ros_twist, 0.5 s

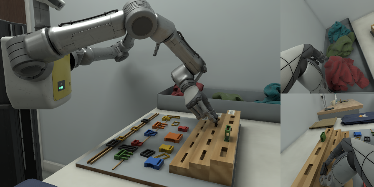R 729 -172 81, 64 -30 -71, -43 -90 -1, 18, tips 14 25 134, 17 71 136, 7 48 73, -11 44 65. L 591 326 293, 0 0 -100, -100 0 0, 104, tips 9 10 133, 25 -112 135, 6 -113 135, -11 -113 131. Base. Camera 490 -987 329, -3 98 -19, 100 3 0

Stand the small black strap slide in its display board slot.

right_twist: {linear: {x: 0.000, y: 0.001, z: -0.017}, angular: {x: 0.00, y: 0.02, z: -0.02}}
right_gripper: {position: 0.003}
right_thumb: {thumb_x: 0.000, thumb_y: 0.000, thumb_z: 0.000}
right_index: {index_x: 0.000, index_y: 0.000, index_z: 0.000}
right_middle: {middle_x: 0.000, middle_y: 0.000, middle_z: 0.000}
right_ring: {ring_x: 0.000, ring_y: 0.000, ring_z: 0.000}
left_twist: {linear: {x: 0.000, y: 0.000, z: 0.000}, angular: {x: 0.00, y: 0.00, z: 0.00}}
left_gripper: {position: 0.104}
left_thumb: {thumb_x: 0.000, thumb_y: 0.000, thumb_z: 0.000}
left_index: {index_x: 0.000, index_y: 0.000, index_z: 0.000}
left_middle: {middle_x: 0.000, middle_y: 0.000, middle_z: 0.000}
left_ring: {ring_x: 0.000, ring_y: 0.000, ring_z: 0.000}
cmd_vel: {linear: {x: 0.000, y: 0.000}, angular: {z: 0.000}}
